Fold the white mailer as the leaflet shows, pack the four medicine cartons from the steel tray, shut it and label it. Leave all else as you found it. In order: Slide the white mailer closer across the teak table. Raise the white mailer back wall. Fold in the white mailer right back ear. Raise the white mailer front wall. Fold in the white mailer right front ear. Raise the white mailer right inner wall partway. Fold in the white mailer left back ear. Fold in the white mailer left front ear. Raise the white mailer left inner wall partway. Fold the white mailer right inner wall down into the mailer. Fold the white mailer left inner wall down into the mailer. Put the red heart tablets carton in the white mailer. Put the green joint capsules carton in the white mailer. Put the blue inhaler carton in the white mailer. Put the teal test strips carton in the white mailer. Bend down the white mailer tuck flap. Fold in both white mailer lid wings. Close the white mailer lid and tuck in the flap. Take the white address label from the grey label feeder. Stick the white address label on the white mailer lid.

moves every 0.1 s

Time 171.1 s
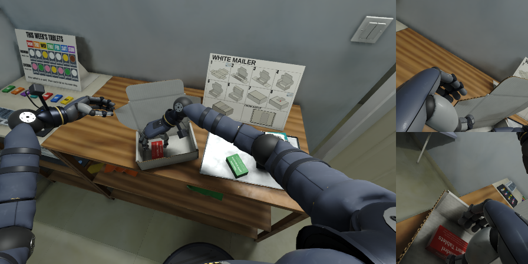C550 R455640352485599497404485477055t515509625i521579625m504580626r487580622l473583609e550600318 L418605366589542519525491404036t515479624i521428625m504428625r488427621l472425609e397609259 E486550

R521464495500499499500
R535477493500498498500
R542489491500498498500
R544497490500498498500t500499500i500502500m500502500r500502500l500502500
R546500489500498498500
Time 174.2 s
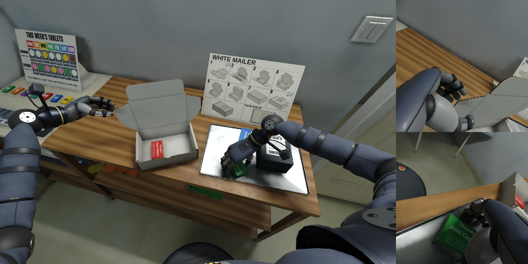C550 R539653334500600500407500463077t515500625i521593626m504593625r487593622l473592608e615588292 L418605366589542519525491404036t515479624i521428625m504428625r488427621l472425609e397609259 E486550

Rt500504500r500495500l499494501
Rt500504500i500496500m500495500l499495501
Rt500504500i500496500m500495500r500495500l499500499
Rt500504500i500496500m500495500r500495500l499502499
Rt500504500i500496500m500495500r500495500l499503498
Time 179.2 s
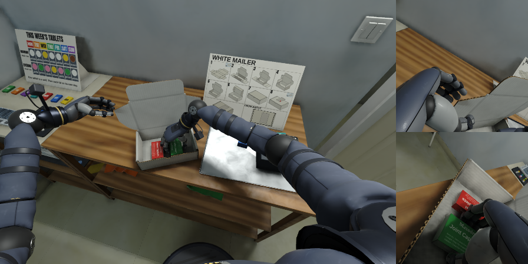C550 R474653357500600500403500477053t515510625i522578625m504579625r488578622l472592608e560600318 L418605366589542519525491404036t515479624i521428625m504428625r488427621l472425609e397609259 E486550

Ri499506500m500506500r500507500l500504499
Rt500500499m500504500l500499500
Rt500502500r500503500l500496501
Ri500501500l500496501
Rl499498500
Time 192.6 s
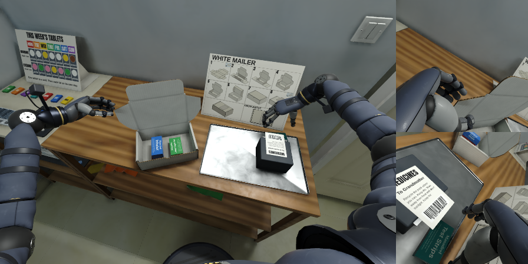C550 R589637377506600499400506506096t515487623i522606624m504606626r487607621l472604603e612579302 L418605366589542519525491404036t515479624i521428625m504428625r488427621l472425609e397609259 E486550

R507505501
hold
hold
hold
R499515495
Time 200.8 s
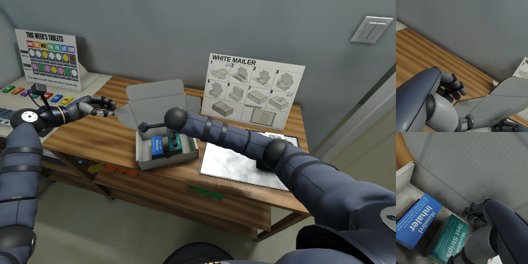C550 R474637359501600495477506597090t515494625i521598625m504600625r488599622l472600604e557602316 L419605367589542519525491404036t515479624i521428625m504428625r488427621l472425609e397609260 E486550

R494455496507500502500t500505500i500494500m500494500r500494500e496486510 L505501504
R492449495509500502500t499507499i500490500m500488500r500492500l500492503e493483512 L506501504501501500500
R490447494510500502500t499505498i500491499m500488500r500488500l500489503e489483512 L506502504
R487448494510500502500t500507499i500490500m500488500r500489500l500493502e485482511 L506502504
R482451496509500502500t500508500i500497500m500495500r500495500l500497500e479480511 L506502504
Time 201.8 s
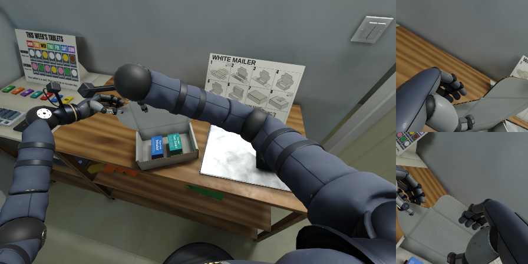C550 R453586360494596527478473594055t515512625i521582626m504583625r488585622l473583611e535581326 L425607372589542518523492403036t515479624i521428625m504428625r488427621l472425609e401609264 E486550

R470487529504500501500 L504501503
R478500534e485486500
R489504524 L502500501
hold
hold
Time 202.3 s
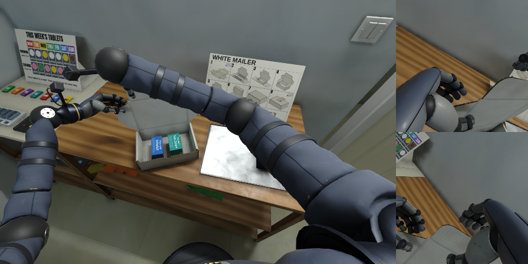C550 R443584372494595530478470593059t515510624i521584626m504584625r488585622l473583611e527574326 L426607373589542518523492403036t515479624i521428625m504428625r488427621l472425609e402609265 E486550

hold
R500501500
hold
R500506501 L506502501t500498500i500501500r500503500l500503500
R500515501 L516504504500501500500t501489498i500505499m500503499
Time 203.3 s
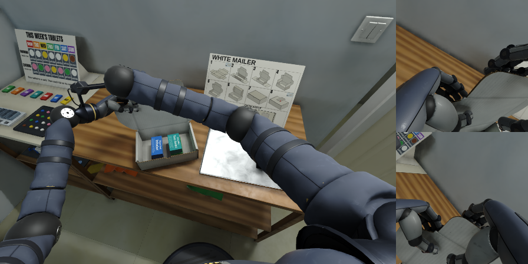C550 R443594373493595530478469593059t515510624i521584626m504584625r488585622l473584611e528580324 L437610376589542517522491403025t516471623i521432625m504431625r488430621l472428609e407611267 E486550

R500500499l499504498 Lt500504501
Rl499504497 Lt500499501i500504500m500504500r500505500l500505500
Rl499504497 Lt500495500i500506500
Rl499502498 Li500506500r500505500l500505500
Rl500501500 Lt500496500i500506500m500504500r500505500l500505500
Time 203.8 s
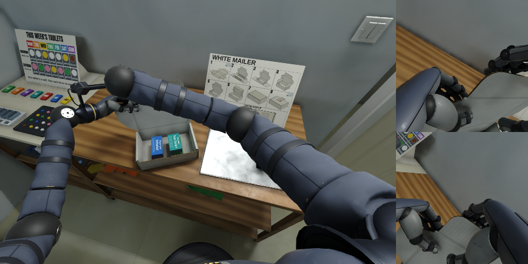C550 R443594373493595530478469593059t515510624i521584626m504584625r488585622l472588608e529580324 L437610376589542517522491403019t515470624i521437626m504435625r488435621l472433609e407611267 E486550

Rl500499501 Lt500496500i500506500m500504501r500505500l500505500
Lt500496500i500506500m500504501r500505500l500505500
Lt500496500i500506500m500505500r500505500l500505500
Lt500496500i500506500m500506500r500505500l500505500
Lt500495500i500506500m500506500r500505500l500505500
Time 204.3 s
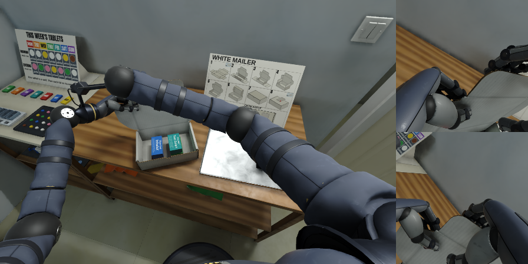C550 R443594373493595530478469593059t515510624i521584626m504584625r488585622l472587609e529580324 L437610376589542517522491403006t515465625i521446626m504441626r488442622l472441609e407611267 E486550

Lt500495500m500506500r500505500l500505500
Lt500500499m500506499r500505500l500505500
Lt501490496i499508497m500502498r500507500l500507500
Lt502480491i499513494m500503497
Lt503471487i498516493m501504497r500504498
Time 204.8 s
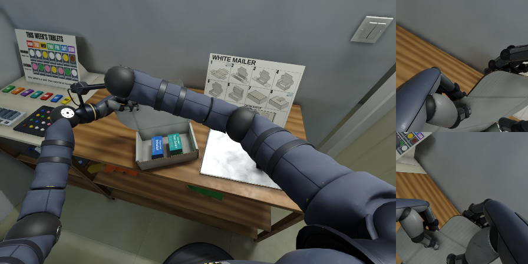C550 R443594373493595530478469593059t515510624i521584626m504584625r488585622l472587609e529580324 L437610376589542517522491403000t515463624i521449626m504448625r487449622l472448609e407611267 E486550

R502500492502500501500 Lr501505497l501502499
R505501479506500501500
R506506472510500502500 Lr501504498
R506513472513500503500
R505520476515500503500e514518495 Li493511494m500502499
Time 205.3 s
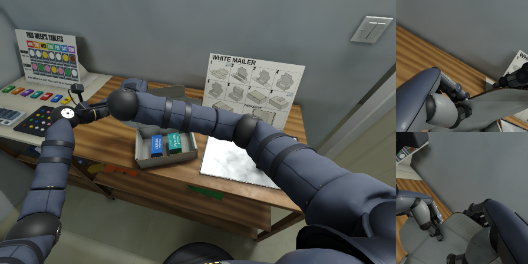C550 R445595365491591541479458588061t515510624i521586626m504585625r488586622l472588609e533586323 L437610375589542516522492403000t516464625i526453625m505449623r487449622l472449609e407611267 E486550

R504527481516500503500 Ll502502499
R503533488516500504500i500496500m500496500 Lt504470487i495510495m500501500l502503499
R501538494516500504500i500494500m500495500r500497500 Li498510496l503503499
R500537500515500503500i500494500m500494500r499497500 Lt505470487m500502499
R499531505512500502500i500494500e502511493 Li499512495r501507497
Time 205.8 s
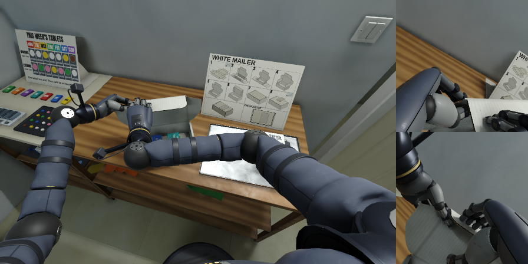C550 R446609359483570570484428568063t515509624i521586625m504589626r488585621l472587609e539597319 L437610376589542517522492403000t515463624i521451625m505448624r487448622l472448610e407611267 E486550

R499521505507500501500i500494500m500492500r499500500 Lt504471487
Rm500491499r500501500 Lt504472487m500503498
R500499500495500499500m500489499
R500484499488501497500m500488499
R500471501483501496500m500490499
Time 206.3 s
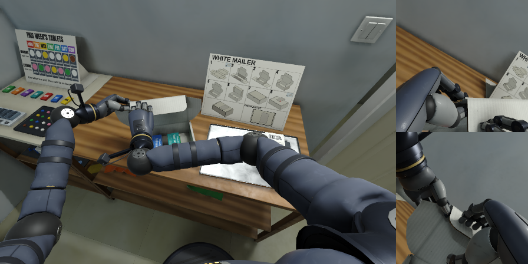C550 R446610359484569570484428568057t515509624i521581625m504583625r487585621l472587609e538597318 L437610376589542517522492403000t515462624i523451625m505448624r487448622l473448610e407611267 E486550

R499465506482500496500i500502500e493478512 Lt504472487i497513494m500503499r502508496l501503499
R499471507487499497500i500503500m500497500
R499486503i500503500m501500500 Li495515493l500501499
R500497501i500502500m500504501
Rm500506501 Li493515492m500502499r501505497
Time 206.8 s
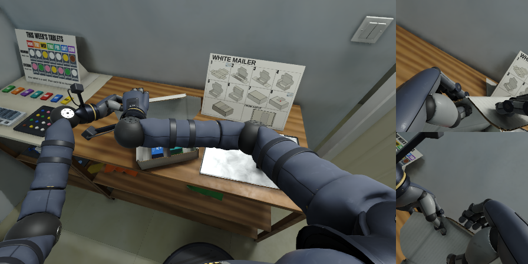C550 R446599360487582556481443580057t515510624i521584625m504579625r487585621l472587609e536590322 L437610376589542517522492403000t517462624i525451625m504449624r488450621l473450609e407611267 E486550

Rm500506501
Rm500503500
Li498514494
L501499500
R500500500499500500500
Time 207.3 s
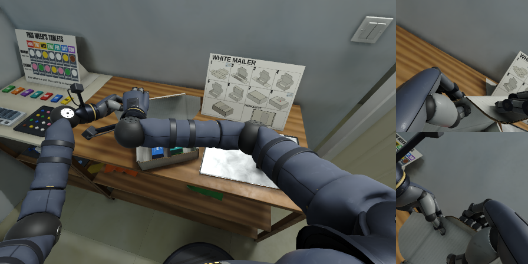C550 R446599361487582556481442579060t515510624i521585625m504585625r487585621l472587609e536590322 L437610376589542517522492403000t515462624i517449625m504448624r488449621l473450609e407611267 E486550

hold
hold
R518490494t500503500i500496500m500496500r500497500l500497500 Lt504479492i503511496r501503498l499500500
R536481490t500507500m500498500r500495500l500495500 Lt501493498i501503499m500501500r500501499l499500500
R543484497499500501500t501517498i500492499m500496499r500497500l500498500e537497506 Lt500501500i499499500m500499500r500499500l500499500
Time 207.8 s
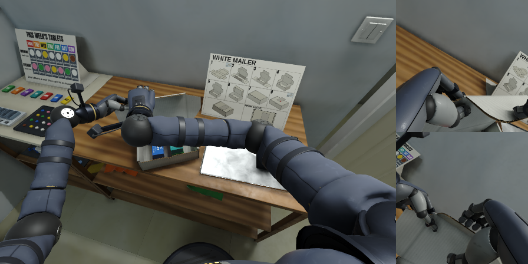C550 R451597359487582556481443580057t515511624i521583625m504583625r487583621l473585609e543590323 L437610376589542517522492403000t515461624i519449626m504448624r488449621l472450609e407611267 E486550

R541492506497500502500t501519497i500491499m500495499r500497500l500497500e540498504 Li498500500
R538497513494498505500t500501500i500499500m500499500e543500500 Lt500501500i499499500m500498500r500499500l501498500
R535499518490497508500t499491502i500502501m500498501l500498500e545501497 Lm500499500l500499500
R532499520488497510500t499489502e543499495 Lt500504499i499494499m500494500r500493500l500494500
R529499520486496511500 Lt500503499i500493499m500496500r500494500l499492500
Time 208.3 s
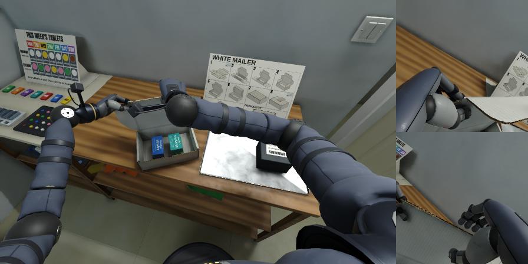C550 R471593364477586545484451586045t515518625i521578625m504579625r487580621l473581609e566590323 L437610376589542517522492403002t514465625i517449626m504446624r488448621l473448609e407611267 E486550

R526499519486496512500 Lt501511499i500483498m500493500r500486500l499486501
R523499519486496512500t500502500i500499500r500497500l500498500 Lt501510500i501487500m500489501r500491500
R522500520486496511500t501507499i500497499m500498499 L498501499499500501500t500507501i502489501m500491501r500490500l500491501
R523500520486496511500t500501500i500499500m500499500 L495501498499500503500t500502501i502497501m500494501l501494500
R524500520486496512500i500499500m500498500 L492500498499500505500t500502500i503496500m500495500r500494501l501493500
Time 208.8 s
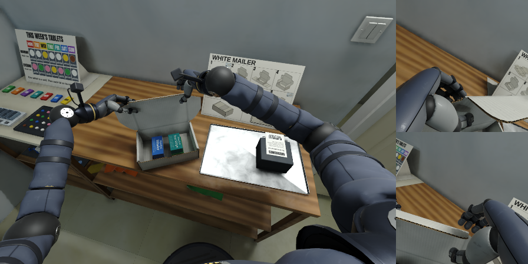C550 R485594375454587516485475596042t515520624i521577625m504577625r487577622l473579609e583588319 L436611375588544516523491403029t515476624i519431625m504433625r488432621l472431610e406610267 E486550

R524500520486496512500t500499500i500498500m500497500r500498500l500498500 L489500497498500506500t500502500m500496500
R524502521486496511500t500505500m500499500 L489501496498500506500r500498500
R523504522486496511500t500503500i500497500m500497500r500497500l500496500 L489501497498500506500
R521506521486496512500t500504499m500499500r500496500l500496500 L490500497498500506500
R520508520486496511500t501513497i500492499m500495499 L491500497499500506500
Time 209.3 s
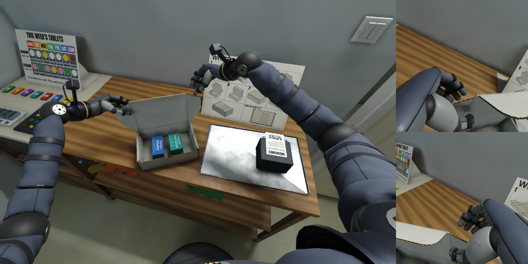C550 R497595386435576489480497598037t515522624i521574625m504574625r487574622l473575609e590586316 L430611374583554515524490403034t515478624i521428625m504429625r488428621l473426610e402608266 E486550

R518510518487496510500t500502500i500499500m500499500 L490501497499500507500
R513513515490497509500t501510498i500495499m500497499 L488501497498500507500
R503524507494499505500t499494502i500502501m500499501 L490501497498501505500
R495531501498500502500e497510496 L493500497499501504500
R494521498t499493501e498507497 L496500499
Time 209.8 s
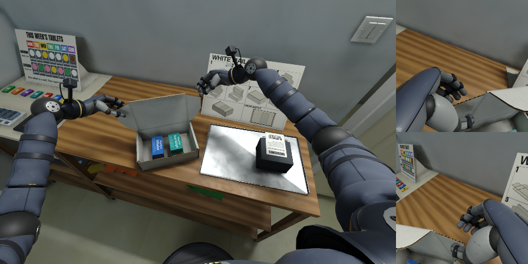C550 R501605392427564475475510596030t515526624i521571626m504571625r487572621l473574609e588589315 L425612372576563513524490403034t515478624i521428625m504429625r488428621l473426610e398605266 E486550

R498507499e499503499
hold
hold
hold
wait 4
R495505498t500502500i500497499m500498499r500497500l500497500 L500500499t500498500r500503500l500503500
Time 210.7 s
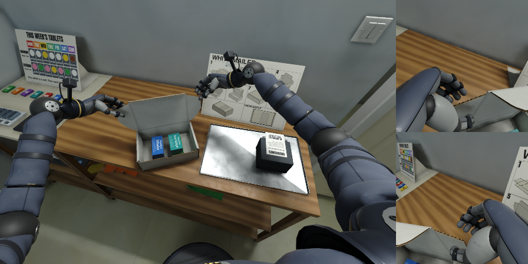C550 R501607391427564475475509596033t515523624i521572626m504571626r487572621l473574609e587590315 L424612372576564513524491403034t515478624i521428625m504429625r488428621l473426610e398605266 E486550

R489510495t501510499i500493499m500496499 L500499498t501491499i500503500m500502500
R487512494501500500500t501503500i500497500m500498500 L500499498t500497500i500502500m500503500
R488511495t501510498i500494499m500497499 L501500499501500501500t500494499i500503500m500502500
R493507497t500497500i500502500m500500501 Lt501486496i500507499m500505499
Rt499496501 Lt500502500i500501500m500501500
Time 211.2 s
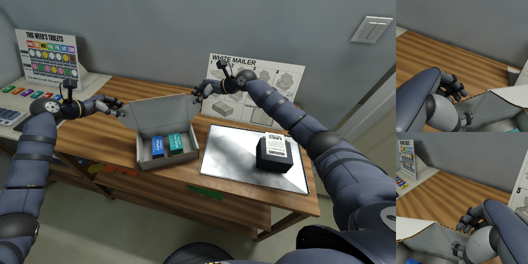C550 R495612389427564476475509597020t516531623i521565625m504567625r487569621l473571609e585593315 L425612372575564513524491403022t515469623i521432625m504432625r488431621l473429610e398605265 E486550

R500500500m500501501
Rt500502501i500497501m500495500r500496500l500496500 Lt499504503i500501501m500503501r500504500l500504500
Rt500505500m500494499r500495500l500495500 Lt500499501
Rt500506500i500495500m500494499r500495500 Li500504500m500505500r500504500l500505500
Rt500505500i500493500m500494500r500495500l500495500 Lt500495500i500505500m500506500r500504500l500505500
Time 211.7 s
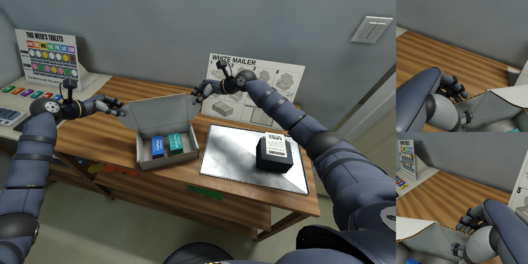C550 R495612389427564476475509597018t515530624i521564626m504563625r487564621l473567609e585593315 L425612372575564513524492403019t515470624i521435625m504437626r488435621l473433610e398605265 E486550

Rt500504500i500494500r500495500l500495500 Li500505500m500506500r500504500l500506500
Rt500505500i500494500m500495500r500495500 Lt500496500i500505500m500505500r500504500l500506500
Rt500505500i500495500m500496500r500495500l500495500 Lt500495500i500505500m500504500r500504500l500505500
Rt500502499i500497499m500499499l500496500 Lt500496499i500502499m500501499r500505500
Rt501510497i500493498m500496499 Lt501487496i500506498m500504498
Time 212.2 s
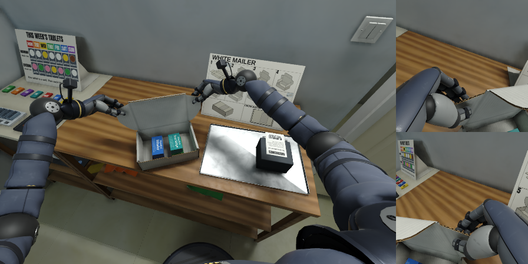C550 R495612389427564476475509597004t515537624i521556626m504556625r487557622l473560609e585593315 L425612372575564513524492403005t515463624i521443625m504444625r488441621l473441610e398605265 E486550

Rt500501500i500499500m500499500 Lt500496498i500502499m500502499
Lt501490496i500506498m500503499r500506500l500505500
Rt500501500i500498499r500494500l500494500 Lt502484493i499509497m500506498
R500500499500501500500t501508497i500495498m500498499 L500500499500499500500t502481492i499510496
R500500497500506500500 L500499497500494500500i499509497r501504498
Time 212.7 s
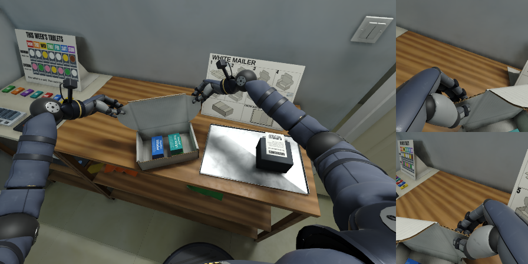C550 R495612389427564476476509597001t515539624i521554625m504555625r487553622l473554609e585593314 L425612371575564514525492403000t516459623i521446624m504446625r487446622l473446610e398606265 E486550

R501500495500512499500t500506498r501498499l500497500 L501499495500488501500t502483493i500508497
R501499492500516498500t500504499r501497499 L503499492499484501500t501485494i500507497
R500499491500518498500i499497499 L504499492499482501500t501488495i500506498m501503498r500502499
R499499491501519499500t500503499i499498500r500497499 L504499493500481502500t501490497i500504499
R499499492501519499500t500503499i500499500m500500501 L505499493500481502500t501492497i500503499m500502499
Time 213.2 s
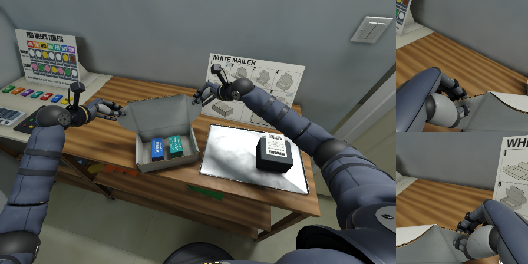C550 R496612387425566499506508600000t515538624i521553625m504554625r487554623l473551609e590596310 L426612369566566535552492415000t515459623i521446624m504445625r487445622l473446610e399612258 E486550

R498499492500519499500t501502499i501500500 L506499493499481501500t501493498
R497499491500519499500t501502500i500501500r501496498 L507499494499481501500t501493498i500502499
R496500491500519499500t501501500m500500499 L508499495500481501500t502494498
R494500492500519499500r501496498 L509499495500481501500t502494498i500501500
R493500492500519499500e477512502 L510500495499481501500
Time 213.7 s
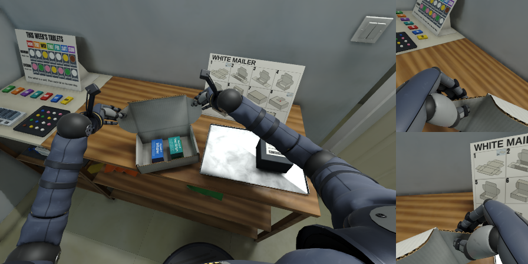C550 R496611384432568526541506591002t514537624i521554625m504555625r487555623l472552609e583604307 L427611366548568556579494439000t514460623i521446625m504445625r487443623l473446610e409619256 E486550

R492500491500519499500t501501500 L511500496499481501500t502495499
R491500491499519499500r501497499 L511500497499482501500r501505498l500501500
R490500492499518499500 L512500497499482501500i499503499e514499511
R488501491500516499500 L514501497499484501500t502496499r501503499e504494513
R486501490500513499500 L515501498499488501500t501498499i500502499m500502499r500501499e503493513
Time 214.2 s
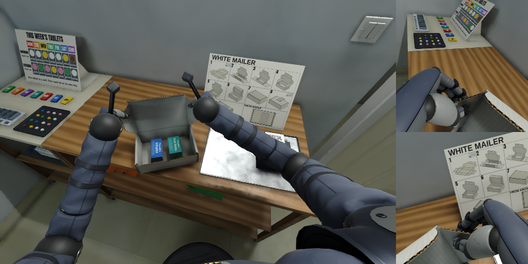C550 R493611380446569548569504572002t515538624i521555625m504555625r487556623l472551609e569609308 L431611364524569568595496470000t515459624i521444625m504445625r488446621l473447610e418620261 E486550

R483501489499507499500t500499500i500501500m500501500r500499499l500502500 L518500499499493500500t500499500i500501500m500501500r500499500e501493513
R482501491499502500500t500497500i500502500m500502500r500502499l500508501 L520501500t499501500i501501500m500499500r500498501l500499500e499493511
R487501494t500488500i500511500m500507500r500510499l500516501 L514501500499500500500t499502500i500500499m500497500r500496501l500497500e499496507
Rt500488500i500512500m500512500r500515500l501516500 Lt499503500i500501499m500496500r500495500l500495500
R497502500i500509498 Lt499504500i500502498m500496500r500495500l500495500
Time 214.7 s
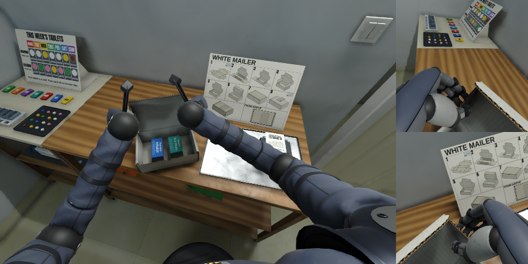C550 R488610376450569552574504567022t515529624i521568627m504563625r487563621l472565610e562610309 L437610364519569570597496477007t515462624i521437626m504442625r488443622l473445610e418618265 E486550

Rm500507500l500506499 Lt500513500i500494498m500489500r500492499l500488500
Ri500500498m500503500 Li500493498r500491500l500490500
Rl500502500 Li499494498r500491500
Ri500497500 Li499497499l500493500
R500500500500499500500i500496500 L500501501500502500500t500502501i499500500
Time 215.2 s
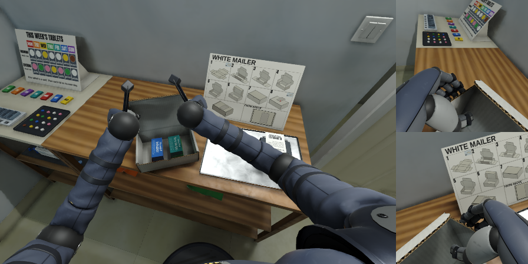C550 R487611376450570551574504567032t515525624i521573625m504571625r487570622l472571609e561610309 L438611364520570569597496477029t515474624i521428624m504431625r488432622l473433610e418618265 E486550

R504500502500493500500i500495500m500499500 L496501500500507500500
R509501504499487501500i500494500m500498500 L490501499500513499500i500502501
R511501505499483502500 L488501500500517498500i500503501m501500501
R510501505499481502500i501496500 L488500501500519498500i501503501
R510500506500482501500e534488498 L488500500500519499500e470491485
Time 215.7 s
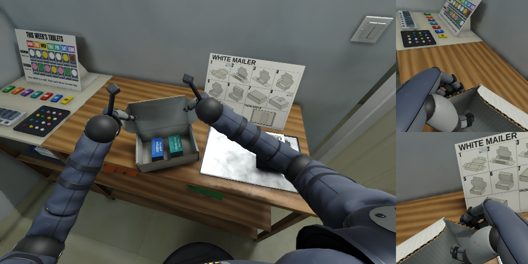C550 R491611378438569536555506583029t515525624i521568625m504569625r487570622l472571609e574608307 L434611364537569562588494454030t515476625i521430625m504431626r488430622l473428610e407617259 E486550

R511499505502483500500i500499500 L488499499501518501500m500501500e470489485
R516495498504483497500i500501500 L486495490502516504500e470488482
R522491490505484494500t500498500i499504500m500502500r500502500l500502500 L486492481502515508500t500502500i500498500m500498500r500498500l499498500
R521489489506485492500 L487490480502515510500
R517491493507485491500 L488490486502516511500
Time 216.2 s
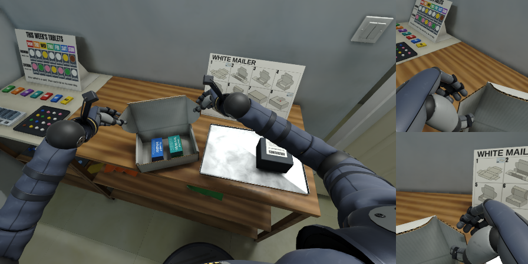C550 R499609376434571522530498595030t515524624i521569625m504570625r487570622l472572609e593600305 L428609358547572551572502431031t515476625i521430626m504430626r488429622l473427610e391610248 E486550

R512493500507484491500 L489493495502516511500
R508494506506484492500t500498500i500503500m500502500r500502500l500502500 L490495502502515510500t500502500i500498500m500498500r500498500l500498500
R506495509506485492500 L491495505502515510500
R505495510507485492500t500496500i500504500m500504500r500504500l500504500 L491495507502516510500t500502500i500498500m500498500r500498500l500497500
R504496511507484492500 L492495508502516510500t500503500i500497500m500497500r500497500l500497500
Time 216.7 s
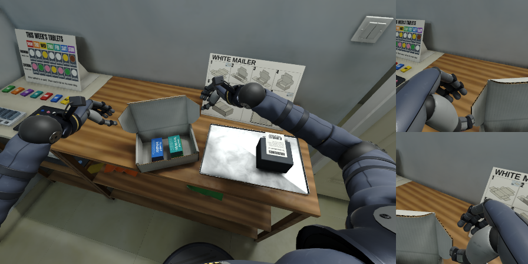C550 R505605378442580513496482598037t515521624i521573625m504573625r487574622l472575609e601590306 L422605357545580539543518412037t515479625i521427626m504427626r488427622l472425610e381600246 E486550

R502496511506484492500t500496500i500503500m500504500r500504500l500504500 L493496509502515511500
R500497511506485491500i500503500 L494497509502515511500t500504500i500496500m500496500r500496500l500497500
R500498511507485491500t501496500i500503500m500503500r500503500l500503500 L495498509502516510500i500498500m500498500r500498500
R498498509507485492500i500503500l500503500 L497498509502516510500t500504500i500497500m500497500r500497500l500496499
R497498508507485492500t500496500i500503500m500503500r500503500l500504500 L499498509502515510500l500498499
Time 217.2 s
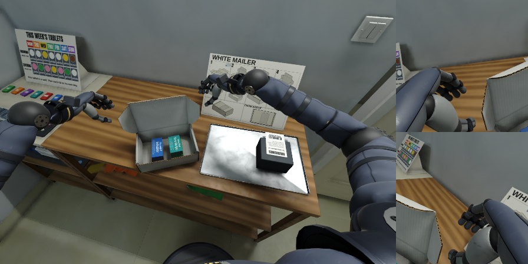C550 R505604384452588507464473589047t515516624i521578625m504578625r487578622l472580609e601582311 L419604362539588529511527404046t514483625i521423626m504423626r488423622l472420610e378592251 E486550

R495499507507484492500 L502499509502515510500t501503500i500497500m500497500r500497500l500497500
R493499506507484492500t500496500i500503500m500504500r500504500l500503500 L503499509502516511500
R492499506507484492500t500496500i500504500m500504500r500504500l500503500 L505499509502516511500t500505500i500495500m500495500r500495500l501497500
R491499506507484491500t500497500 L505499509503515510500l500497500
R490500505507484491500 L506499509503515510500l500497500
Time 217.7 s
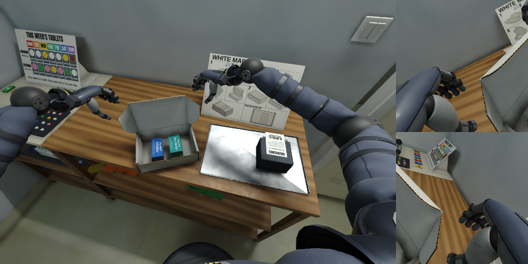C550 R502604387465593507435471570057t515511624i521583625m504583625r487583622l472586609e595579317 L420604366528593523477530407056t515489625i521417626m504417626r487417622l473416609e379588260 E486550

R490499505506485492500t500498500i500502500m500502500r500502500l501502500 L506499509502516511500t500503500i500497500m500497500r500497500l500496500
R490499505506485492500t500498500 L507500509502515511500l500498500
R490499504506486492500 L507500508502514510500
R491500503506488494500 L507499507501512508500m500499499
R493500503505491495500 L505499505501509506500
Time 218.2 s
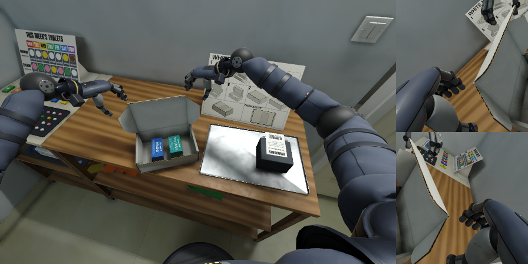C550 R497603390476597510415475546061t515509624i521585625m504585625r487585622l473588609e586577322 L423604371516597520447525419062t515491625i521415626m504415626r487414622l472412609e384584269 E486550

R496500501502495497500 L503500503501505503500
hold
hold
hold
R494508494500501500500e501501499 L508508498500500500500
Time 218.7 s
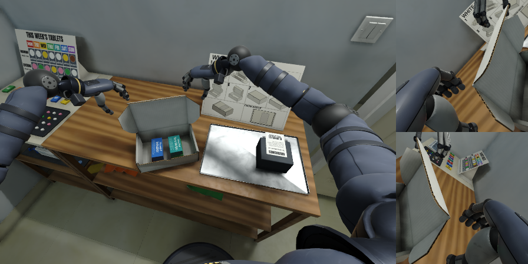C550 R495604390478597510413476542061t515509624i521585625m504585625r487585622l473588609e584576323 L424604372514597520443524421062t515492625i521415626m504414625r487414622l472412609e385584271 E486550

R486516488500502500500e500505498 L517515495500501500500
R484515483e500506498 L521515493
R486510481 L521510491500501500500
R489506480 L519505488
R491502479 L517503486
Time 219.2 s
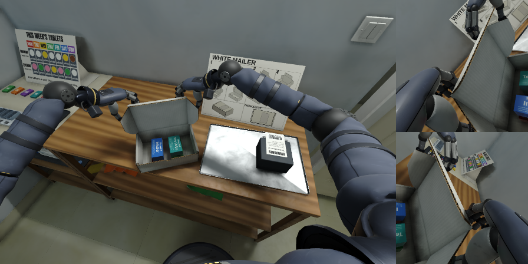C550 R488610380479597511413476543062t514508624i521585625m504585625r487585622l473588609e585579322 L435610367514597520442524422063t514492625i521415626m504414625r487414622l472412609e386588269 E486550

R491502479t501500500 L517503487
R489503480 L518503488t501497500i500501500m500501500r500505500l500505500
R488505482t502502500 L518505489t502490500i500504500m500503500
R488507484 L517507490t502482499i500508500m500504500
R494510485t503504500 L511510489t502482499m500504500
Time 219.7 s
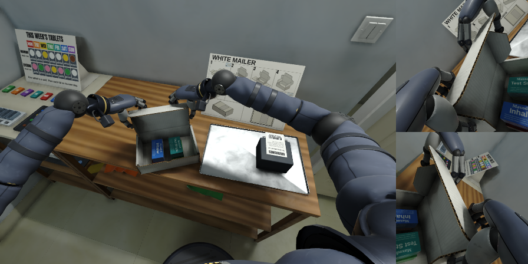C550 R483612371479597511413476543064t513506624i521585625m504585625r487585622l473588609e585581321 L443612362514597520442524422057t514489625i521417626m504417625r487419622l473417609e386591266 E486550

R501513485 L506512486t501487499i500507500m500504500r500502500l500501500
R503515484t504505501 L504516484t500497500i501505500r500504500l500503500
R503517486t505505501 L503518485t499501500i501504500m500501500
R503518489 L502519488t499503500i501502500m500499500e496504489
R503519492 L501520491i501501500
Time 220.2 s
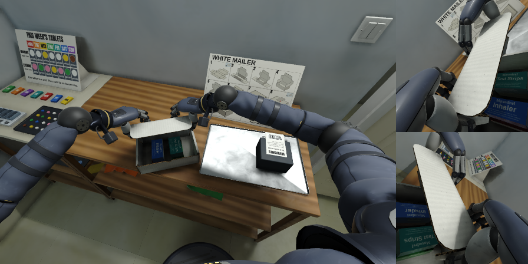C550 R485621363478597511413476543062t516508625i521585625m504585625r487585622l473588609e589585317 L445620354515597520442525422052t514486624i520418626m504420625r487423622l473420609e383594260 E486550

R503517495t502505500 L499521495t501498500i500501500m499500500r500499500
R502514496t501502500i500502500m500503500r500503500l500502500 L497521499i499500500m501500500r500498500l500498500
R502509498 L495521504t501498500i500499500m500498500r500496500l500497500
R502507499t500501500i501502501m500502500 L495521508t501500500i500498500m500497500r500496500l500496500
R501506499t500501500 L496521511t501502500i500497500m500495500r500495500
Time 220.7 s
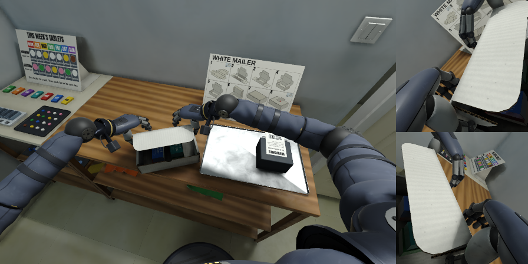C550 R486626362479597511413476543066t517507624i521589625m504587625r487588622l473588609e591588315 L443630355515597520442525423057t514488624i520413625m504417625r487419622l473417609e384597258 E486550

R501505500t499501500 L498520512t501507500i501495500m500495500r500493500l500493500
R501504500 L499517508t501507500i501495500
Ri500498500 L499515504t501506500
Rt499503500i500497500 L499512501i501499500
Rt500505500i500499500m500499500r501496500l499498500 Lt501503500i501501500
